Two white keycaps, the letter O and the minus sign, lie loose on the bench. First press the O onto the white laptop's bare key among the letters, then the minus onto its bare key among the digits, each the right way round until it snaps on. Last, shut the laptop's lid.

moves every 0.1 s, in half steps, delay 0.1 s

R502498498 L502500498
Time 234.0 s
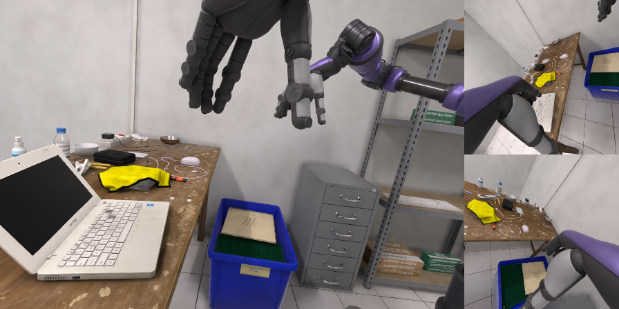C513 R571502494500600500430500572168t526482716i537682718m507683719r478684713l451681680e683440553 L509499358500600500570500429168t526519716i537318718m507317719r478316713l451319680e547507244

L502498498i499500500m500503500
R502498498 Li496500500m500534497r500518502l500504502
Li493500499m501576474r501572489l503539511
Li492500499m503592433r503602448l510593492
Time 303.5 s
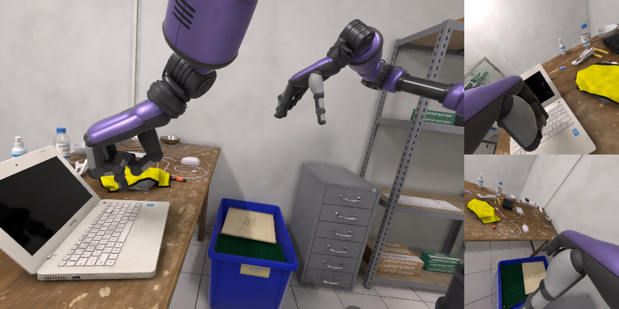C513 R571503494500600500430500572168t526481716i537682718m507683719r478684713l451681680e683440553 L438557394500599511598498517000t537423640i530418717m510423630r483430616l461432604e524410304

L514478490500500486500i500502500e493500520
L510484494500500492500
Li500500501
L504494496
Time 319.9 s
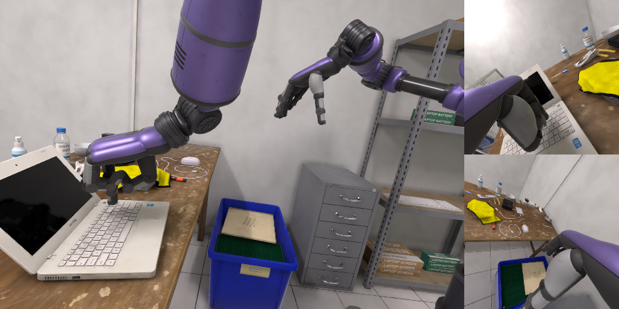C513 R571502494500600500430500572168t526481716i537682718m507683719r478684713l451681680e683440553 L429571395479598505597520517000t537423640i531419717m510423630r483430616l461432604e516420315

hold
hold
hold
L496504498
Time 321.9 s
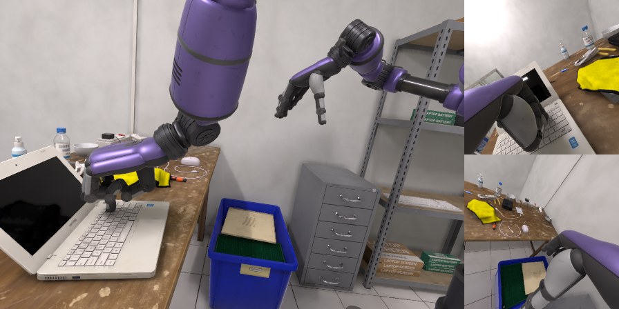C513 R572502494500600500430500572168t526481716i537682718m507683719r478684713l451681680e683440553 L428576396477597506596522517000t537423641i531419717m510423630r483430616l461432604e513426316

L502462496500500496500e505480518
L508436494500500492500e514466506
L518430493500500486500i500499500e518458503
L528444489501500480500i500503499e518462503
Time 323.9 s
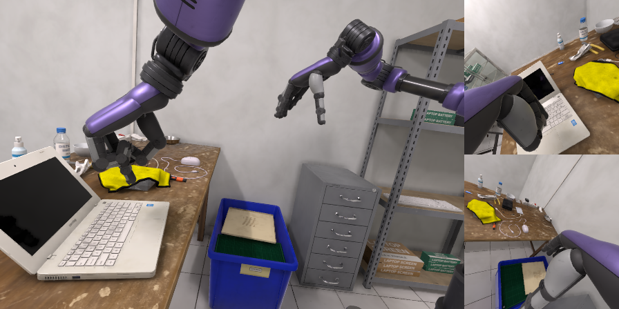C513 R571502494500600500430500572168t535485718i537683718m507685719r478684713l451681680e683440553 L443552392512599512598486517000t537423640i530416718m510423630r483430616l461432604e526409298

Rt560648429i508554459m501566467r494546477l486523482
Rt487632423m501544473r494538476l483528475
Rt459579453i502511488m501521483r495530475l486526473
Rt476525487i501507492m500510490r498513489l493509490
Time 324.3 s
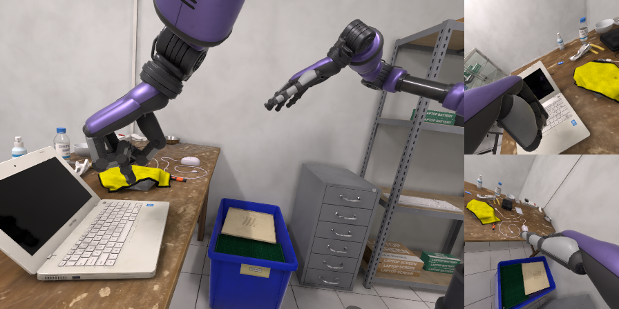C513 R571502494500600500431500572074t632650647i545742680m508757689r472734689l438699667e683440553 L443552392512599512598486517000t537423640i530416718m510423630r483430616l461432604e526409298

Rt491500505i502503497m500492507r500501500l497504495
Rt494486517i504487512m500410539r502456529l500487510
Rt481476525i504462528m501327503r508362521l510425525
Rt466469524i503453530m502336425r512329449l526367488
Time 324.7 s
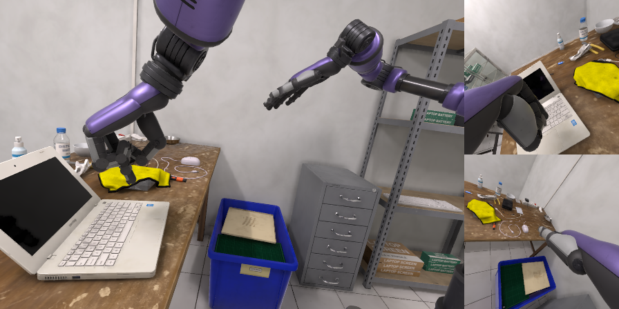C513 R571502494500600500430500572039t600672641i548742681m508734705r471734689l432705661e683440553 L443552392512599512598486517000t537423640i530416718m510423630r483430616l461432604e526409298

Rt465476514m501412400r509384400l527383427
Rt476485506i500484507r504464417l530451417
Rt491496499l507494457
Rt498496501m500501489r500500494l500501489
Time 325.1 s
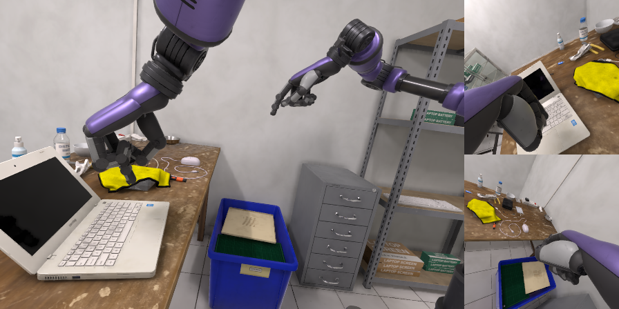C513 R572502494500600500430500572000t560640665i550695711m509569623r483565614l463564610e683440553 L443552392512599512598486517000t537423640i530416718m510423630r483430616l461432604e526409298

Rt499497501r500500496l500501496 Li500499500
Rt499497501r500500496l500500497 Lt499499513i498485504m500501507r500500502
Rr500501496l500500497 Lt496512549i498460508m499494536r500504522l501503509
Rr500501497 Lt492552574i500425505m497455574r497483566l501500546
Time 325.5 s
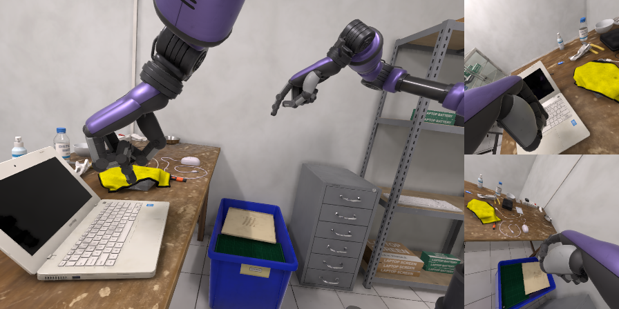C513 R571502494500600500430500572000t557637666i550692712m509570612r483564606l462565597e683440553 L443552392512599512598486517000t537422643i530414719m510424632r483430616l461432604e526409298

Rr500501498 Lt491591556i502426498m495412575r495419591l495458580
Rr500501499 Lt494578523i507455496m498408544r495391566l487406567
Lt498537501i504483497m501453511r499411522l487399525
Lt499511497i505486496m501477499r501470499l497435493
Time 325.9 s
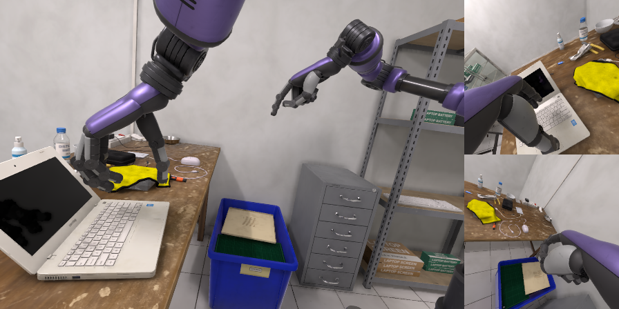C513 R571503494500600500430500572000t557636665i550692712m509570612r483565603l462565596e683440553 L442552392512599512598486517144t527506719i532331722m506341719r477356714l454387689e526409298

Lt500505499m500489500r501488498l501474490
Ll502490495
R500500496 L500494496t500491501i501507501m500508500r500504499l501506503
R490508488500494502500 L494482494498500498500t500484502i500516502m500512500r500511500
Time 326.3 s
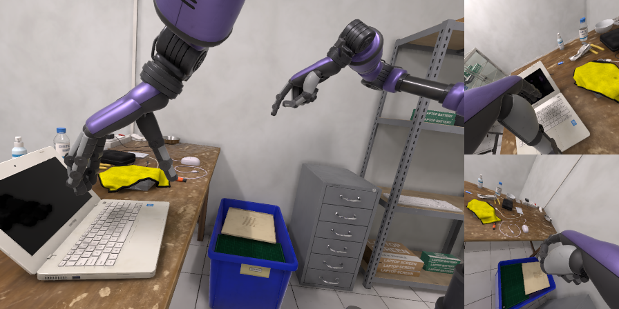C513 R571502494500600500430500572000t557636665i550692712m509570612r483566603l462565596e683440553 L443552392512599512598486517168t527519716i537318718m507317720r478317713l451321681e526409298

R479520475502486502500 L484470494496500496500i500514501m500511500r500511500l501510505
R467534465502480504500 L476462491494502494500i500510500m500512500r500512500l500510504
R455542455502474506500e480544497 L468460487492502494500i500509499m500512500r500512500l500510504
R445552446502470508500e476552495 L460458487494500496500i500510500m500512500r500512500l500507503
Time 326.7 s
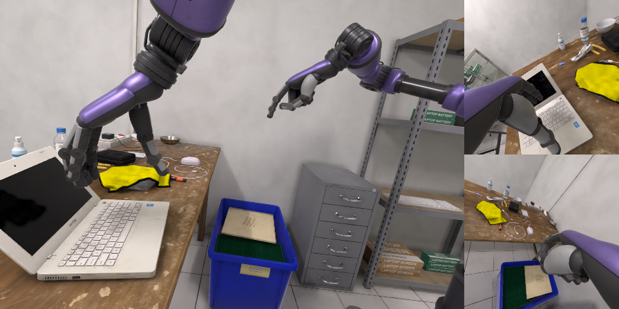C513 R567507490499600501424499565000t557636665i550692712m509570612r483566603l462565596e680443552 L439547391515598509597484517142t527502720i537336720m507333719r478332713l452334687e526408299

R440556440500466510500e476560495 L452460485494500496500t500497498i500511500m500512500r500512500l500510502
R436560436500464510500e476566495 L446466484496502498500t500492499i500512500m500512500r500512500l500516501
R436562440500464512500e478570495 L444474482496502500500t500490500i500511500m500512500r500512500l500513500
R436560438500464514500e482570495 L441480480498500502500t499489500i500511500m500512500r500512500l500512500e473524551
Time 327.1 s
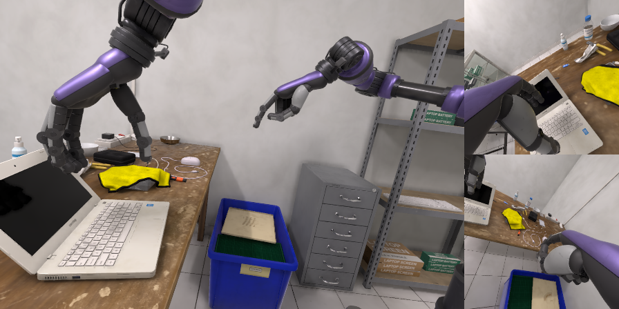C513 R553519478496600502410496543000t557636665i550692712m509570612r483566603l462565596e673452548 L429539388520598505596480517121t527498718i537350720m507349719r479349713l452350691e524409301

R438560440498464514500e482570493 L441486480t499488500i500512500m500512500r500512500l500513500
R436556438498464516500 L438486484500500504500t500489500i500512500m500512500r500512500l500513500
R438562438498464514500 L441494478t500489500i500512500m500512500r500512500l500505500
R438566438498464514500 L439500478t500489500i500506500m500510500r500510500l500504500
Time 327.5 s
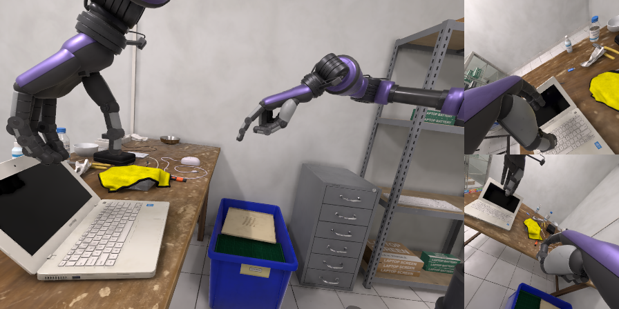C513 R538532464492600501402492516000t557636665i550692712m509570612r483566603l462565596e666461543 L416535385521598503596478516091t526483718i537366720m507365719r479365713l452368691e521413305

R436560440498466516500e479572481 L437498480t500488500i500506500r500505500
R438560440498468516500e477568475 L439494480t500488500m500503500r500503500
R440562442498472514500e471570465 L441494478t500488500
R440562442496480514500e471570459 L438492482t501490499i500507499m500503499
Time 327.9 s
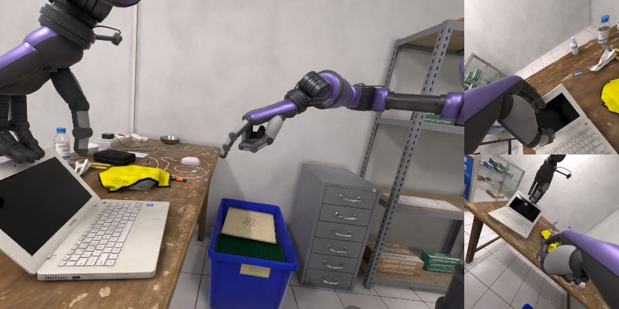C513 R524547451488599499401488488000t557636665i550692712m509570612r483566603l462565596e659472536 L402535381522598503596478516067t526468718i537375720m507375719r479374713l451372691e517421310

R444570440496484512500e471574453 L442498482500498504500t500497500i500501500m500500499
R446572440498490512500e468572445 L448504483t500499500i500497500m500499500
R448574440498496510500e466568437 L458510483
R452576441 L472514485
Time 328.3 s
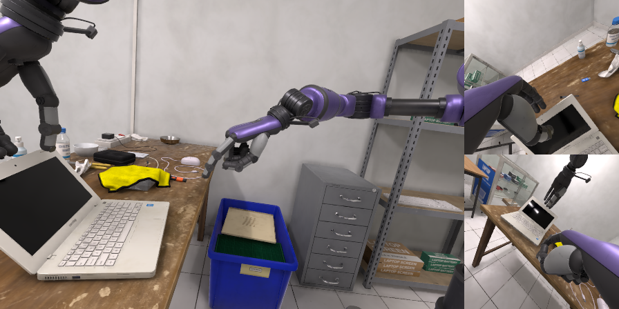C513 R510562438485599496405485474000t557636665i550692712m509570612r483566603l462565596e650482524 L389535378522597503596478517058t527461718i537377719m507376719r479375713l451372691e512428317

R454570443 L486516490
R457566451e480590427 L500522496
R459558463e492604430 L512528498
R467546479e498590442 L520528501
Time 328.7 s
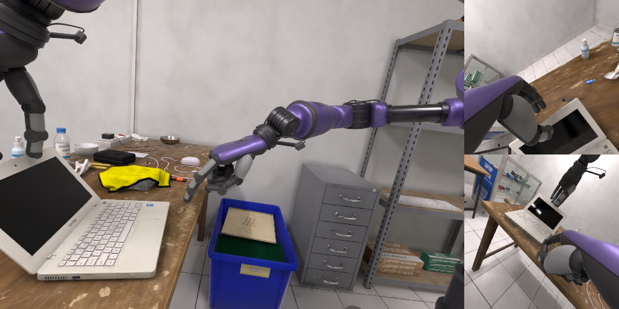C513 R499578426485599495405484473000t557636665i550692712m509570612r483566603l462565596e643495507 L384539376521598504596479517058t527460718i537376719m507376719r479375713l451372691e510432319

R472530491 L522522501
R480516495 L522518499
R486504496 L516514500
R494500498 L510506498
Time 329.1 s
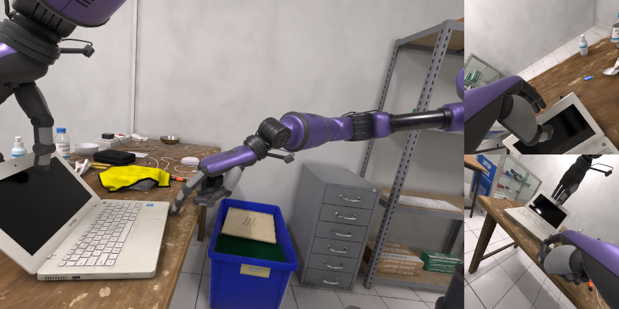C513 R492586423484599495405483474000t557636665i550692712m509570612r483566603l462565596e641505497 L388546377519598503597480517058t527460718i537376719m507376719r479375713l451372691e511431316

hold
hold
Ri500501500 Lt500495500i500504500m500504500r500505500l500505500
hold
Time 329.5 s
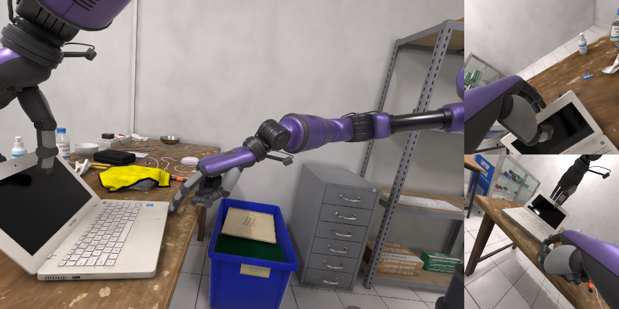C513 R491586423482598495405481475000t557636665i550692712m509570612r483566603l462565596e642506496 L389547377520598503596480517058t527460718i537376719m507376719r479375713l451372691e511431316

Lt500495500i500504500m500505500r500505500l500505500
L504496496t500496500i500504500m500504500r500505500l500505500
Lt499496500i500504500m500504500r499505500l501505500
Ri501501500 Lt499496500i500504500m500504500r499505500l501505500
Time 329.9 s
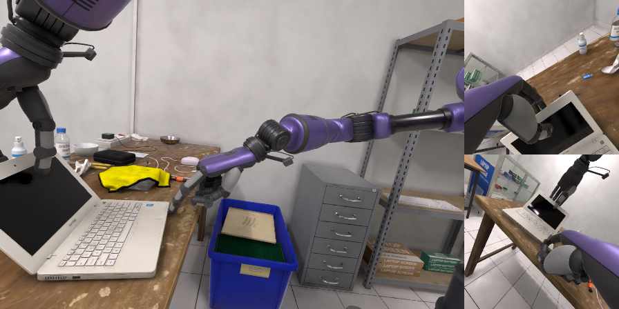C513 R491586423482598495405481475000t557636665i550692712m509570612r483566603l462565596e642506497 L389547377520598503596480517047t527454718i536381719m507382719r479382713l451378691e511431316

Lt500496500i500504500m500504500r500505500l500505500
Lt500496500i500504500m500504500r500505500l500505500
Lt500496500i500504500m500504500r500505500l500505500
Lt500496500i500504500m500504500r500505500l500505500
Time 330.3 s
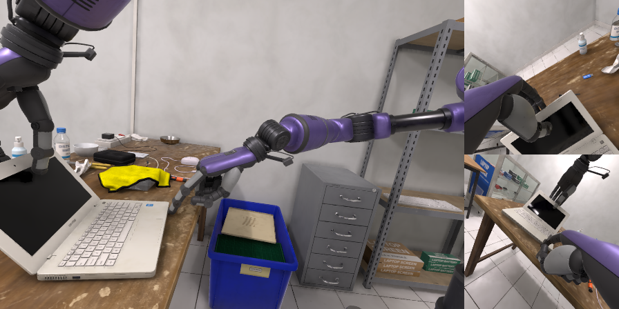C513 R491586423482598495405481475000t557636665i551692713m509570612r483566603l462565596e642506497 L389547377520598503596480517036t526449718i536387719m507387719r478389713l452385691e511431316

Lt500496500i500504500m500504500r500505500l500505500
Lt500495500i500504500m500504500r500505500l500505500
Lt500496500i500504500m500504500r500505500l500505500
Ri499501499 Lt500495500i500504500m500504500r500505500l500505500
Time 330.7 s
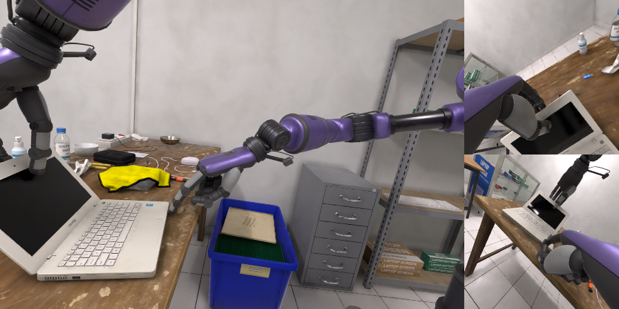C513 R491586423482598495405481475000t557636665i551692713m509570612r483566603l462565596e642506497 L389547377520598503596480517026t527444718i536392719m507392719r478395713l452392691e511431316

Ri499500500 Lt500501500i500504500m500505500r500505500l500505500
Lt500501500i500504500m500505500r500505500l500505500
Li500504500m500505500r500505500l500505500
Li500505500m500505500r500505500l501499500
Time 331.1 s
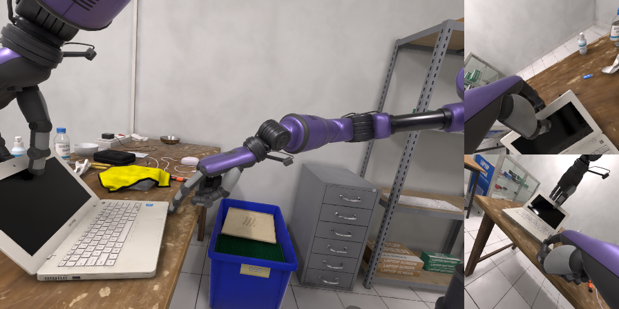C513 R491586423482598495405481475000t557636665i550693712m509570612r483566603l462565596e642506497 L389547377520598503596480517019t526443718i536397719m507398719r478402713l451398691e511431316

Li500505500m500505500r500505500
Li500505500m500505500
Li500505500m500505500
Li500505500m500504500
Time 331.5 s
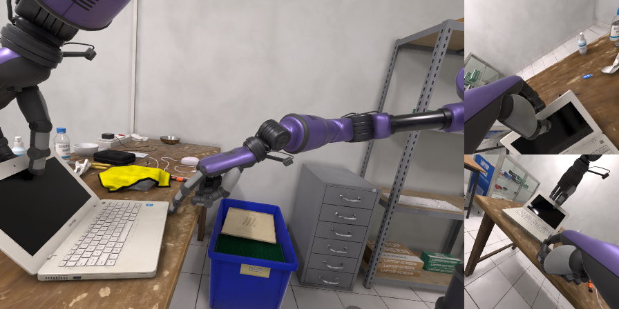C513 R491586423482598495405481475000t557636665i550692713m509570612r483566603l462565596e642506497 L389547377520598503596480517014t526444718i536403719m507405719r478407713l452397691e511431316

Lt500496499i500501500m500499500
Lt502479495i500507497m500503498r501503499l500501500
Lt503464488i499515493m500507496r501505498
Lt505455482i499519491m500510495r501507497l500502499
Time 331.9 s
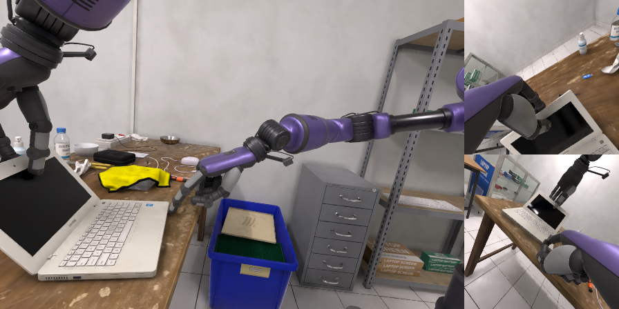C513 R491586423482598495405481475000t557636665i550692713m509570612r483566603l462565596e642506497 L389547377520598503596480517007t526441718i536408719m507407719r478407713l452397691e511431316

Ll500503499
Lt505457483i498519492m501510496
Ll500502500
Li498520492l501502500
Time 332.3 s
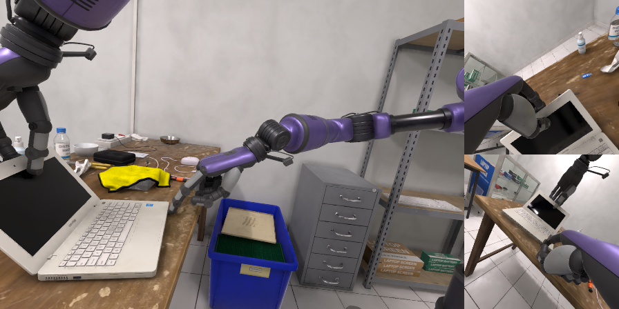C513 R491586423482598495405481475000t557636665i550692713m509570612r483566603l462565596e642506497 L389547377521598503596479516003t527438717i537409718m507409718r478408713l452398691e511432316

Lm501510495
hold
hold
R506498498
R506496496
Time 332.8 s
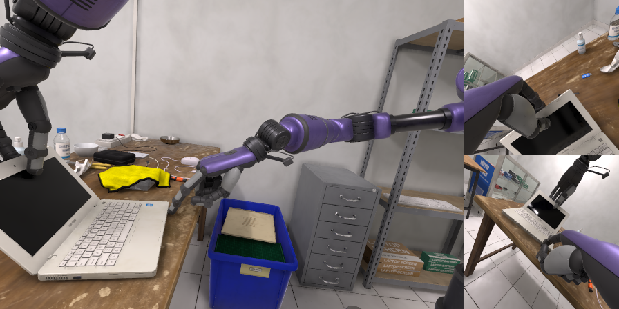C513 R491586423482598495405481475000t557636665i550692713m509570612r483566603l462565596e642506497 L389547377521598504596478516002t527438717i537409718m507409718r478408713l452398691e511432316

hold
hold
hold
R502500500 L502494498498498508500
R502502500 L504492498498498512500
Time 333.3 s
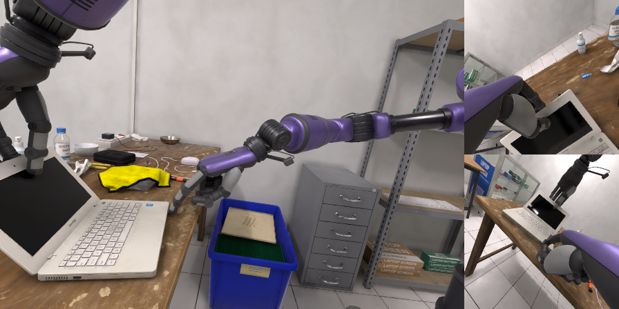C513 R491586423482598495405481475000t557636665i550692713m509570612r483566603l462565596e642506497 L389547377521598504596478516002t527438717i537410718m507409718r478408713l452398691e511432316

L508490498495496518500
L510488498495496520500
R504496498 L512488500495498522500
L512490500495498522500
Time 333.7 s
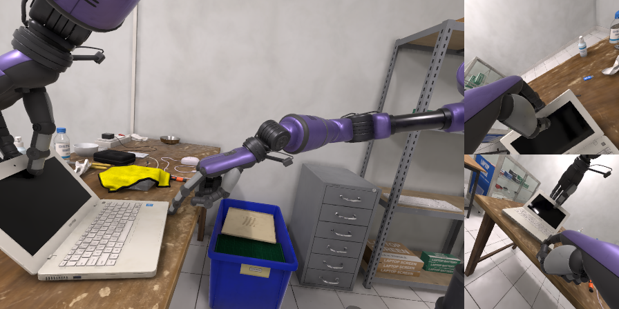C513 R491586423482598495405481475000t557636665i550692713m509570612r483566603l462565596e642506496 L390546377512599503598487516003t526438717i537408719m507409719r478407714l452396692e514426313

L512492500493496524500
L514494500493496524500i498524489r502509496l501506498
L516494500493496526500e505474548
L514494498493496526500e501486538
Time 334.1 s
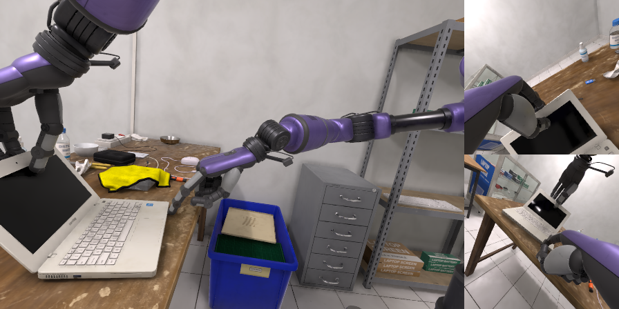C513 R491586423482598495405481475000t557636665i550692713m509570612r483566603l462565596e642506496 L391545377500600501599500515005t526438717i538405719m507408719r478406714l452394692e517419311

L516494500491494528500e499488544
L520492501491494528500
L526488501491494530500e497492540
L528484501491494530500e491508524
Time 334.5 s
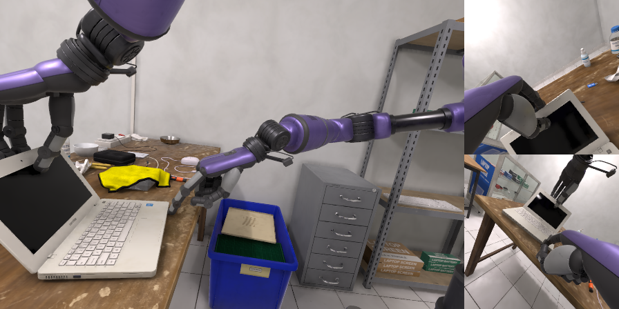C513 R491586423482598495405481475000t557636665i550692713m509570612r483566603l462565596e642506496 L394543378487599500598512515006t527438717i538404719m507408720r478405714l452393692e520414308

L530486503491494530500e489510528
L528490501491494530500
L530492503491494530500t505458484i496528489l502507498
L530490501493494528500
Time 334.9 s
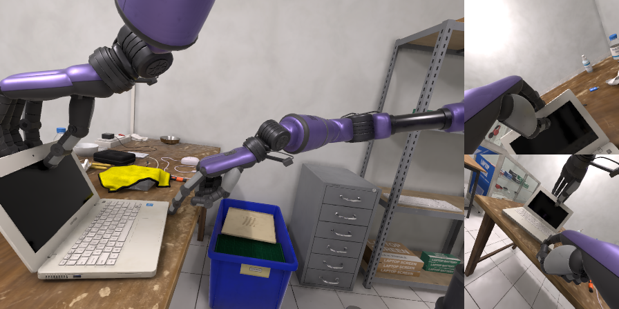C513 R491586423482598495405481475000t557636665i550692713m509570612r483566603l462565596e642506496 L399540379473596497595527515007t527438717i539403720m507408720r478405714l452393692e522413303

L530490501493494528500
L532494501493492528500
L536494503493492528500e478508565
L538494503495494524500e480506565
